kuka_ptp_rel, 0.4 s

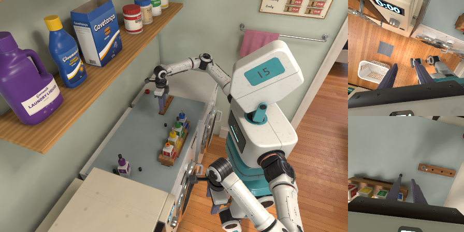R joints 123 65 -117 91 -76 92 -132, 461 -414 164, 0 1 -100, -42 -91 -1, 34. L joints 122 67 -92 124 -64 105 -120, 326 278 239, 0 0 -100, 0 -100 0, 60. Torso joints 361. Base. Camera 517 631 1121, -9 -70 -71, -99 14 -1

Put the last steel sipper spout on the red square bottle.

R: PTP_REL {A1 -5.33, A2 4.45, A3 -1.27, A4 -9.04, A5 -3.81, A6 -3.72, A7 -1.02}
L: PTP_REL {A1 -0.03, A2 0.03, A3 -0.02, A4 -0.02, A5 -0.04, A6 -0.01, A7 -0.06}
